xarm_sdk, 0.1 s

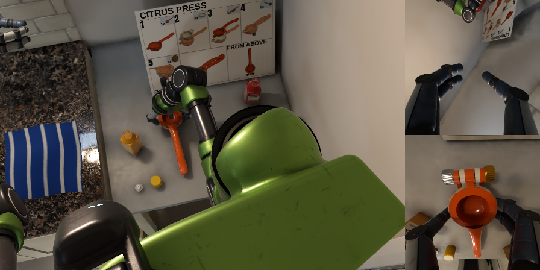R 474 -291 48, -2 1 -100, -38 -93 0, 69, tips 0 -44 145, 12 44 147, -12 41 147. L 675 -71 515, -31 -91 -27, 88 -17 -45, 34, tips 0 26 145, 12 -25 146, -12 -25 146. Base. Camera 8 -57 1347, 26 -20 -94, -61 -79 0
right.set_servo_cartesian([473.6, -290.5, 48.2, 179.9, 1.4, -22.0])
right.set_gripper_position(466)
right.move_thumb(0.0, -43.7, 145.0)
right.move_index(11.5, 43.9, 146.6)
right.move_middle(-11.5, 41.2, 146.7)
left.set_servo_cartesian([674.7, -71.0, 515.2, -120.5, 58.3, 134.5])
left.set_gripper_position(231)
left.move_thumb(0.0, 26.0, 145.3)
left.move_index(11.5, -25.1, 146.2)
left.move_middle(-11.5, -25.5, 146.3)
base.move(0.0, 0.0, 0.0)

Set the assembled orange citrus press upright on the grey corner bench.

right.set_servo_cartesian([473.2, -289.5, 43.3, 179.4, 1.6, -21.2])
right.set_gripper_position(369)
right.move_thumb(0.0, -11.7, 137.6)
right.move_index(11.5, 15.6, 141.7)
right.move_middle(-11.5, 16.3, 141.7)
left.set_servo_cartesian([674.4, -70.7, 515.4, -120.4, 58.3, 134.5])
left.set_gripper_position(229)
left.move_thumb(0.0, 25.4, 145.5)
left.move_index(11.5, -25.2, 146.1)
left.move_middle(-11.5, -26.0, 146.5)
